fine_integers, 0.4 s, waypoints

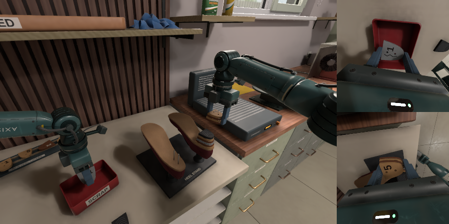R 611 -182 1008, -1 0 -100, -79 -61 0, 55. L 449 268 889, 0 0 -100, -78 -62 0, 57. Base. Head 0 30. Camera 120 0 1316, 87 0 -50, 0 -100 0
61104,-18183,100808,-28159,13919,93,5493,44905,26757,88949,28263,-13671,-67,5729,0,0,0,10,5243

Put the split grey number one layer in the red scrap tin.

61097,-18176,100827,-28159,13916,92,4911,44548,26410,85421,28263,-13664,-40,4950,-2,-1,0,0,5241
